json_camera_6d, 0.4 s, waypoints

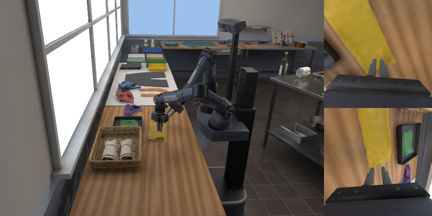R 44 55 1992, -61 72 33, -79 -58 -20, 20. L -16 148 1822, -2 92 39, 85 22 -49, 9. Base. Camera 905, 2 -92 -39
{"right": {"position": [0.044, 0.055, 1.992], "rotation": [-0.048, 0.388, -0.921, -0.793, -0.575, -0.201], "gripper": 0.020}, "left": {"position": [-0.016, 0.148, 1.822], "rotation": [0.534, -0.324, 0.781, 0.845, 0.223, -0.485], "gripper": 0.009}, "base": [0.000, 0.000, 0.000]}

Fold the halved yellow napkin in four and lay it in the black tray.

{"right": {"position": [0.044, 0.055, 1.992], "rotation": [-0.048, 0.387, -0.921, -0.793, -0.575, -0.201], "gripper": 0.020}, "left": {"position": [-0.023, 0.163, 1.840], "rotation": [0.728, -0.252, 0.638, 0.685, 0.300, -0.663], "gripper": 0.006}, "base": [0.000, 0.000, 0.000]}
